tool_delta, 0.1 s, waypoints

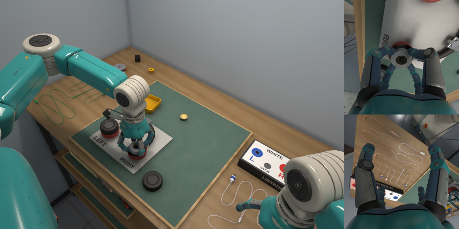R 206 482 162, 0 100 0, -57 0 82, 126, tips 0 -73 123, 72 0 123, 0 72 123, -72 0 123. L -84 598 466, 0 100 0, -43 0 90, 39, tips 0 26 122, 26 0 123, 0 -27 123, -26 0 122. Base. Camera 1458, 3 70 71, 100 -5 0

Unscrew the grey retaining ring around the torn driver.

R500500500500500500500 L500500498499500468488t500501500i501500500m500499500r499500500 B500500499
